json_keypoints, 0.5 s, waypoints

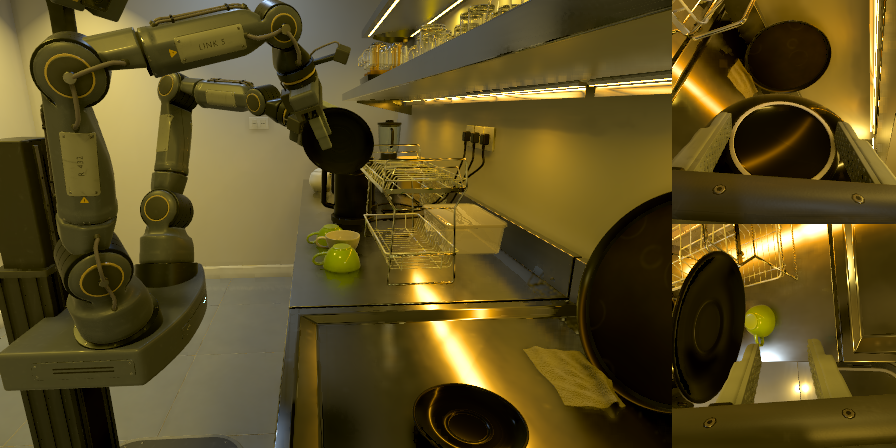R 489 -97 395, 35 43 -83, -2 -89 -46, 40. L 522 22 389, 79 -50 -36, 14 -43 89, 90. Camera 463 -937 446, 5 96 -27, 100 -6 -1
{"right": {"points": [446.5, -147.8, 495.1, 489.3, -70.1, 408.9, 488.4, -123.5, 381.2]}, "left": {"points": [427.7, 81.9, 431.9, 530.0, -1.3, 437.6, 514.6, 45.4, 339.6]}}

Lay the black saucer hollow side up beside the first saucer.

{"right": {"points": [445.6, -109.4, 497.7, 492.0, -19.5, 426.5, 486.9, -66.6, 389.3]}, "left": {"points": [425.7, 67.9, 362.4, 527.2, -11.6, 378.4, 507.1, 6.1, 282.2]}}
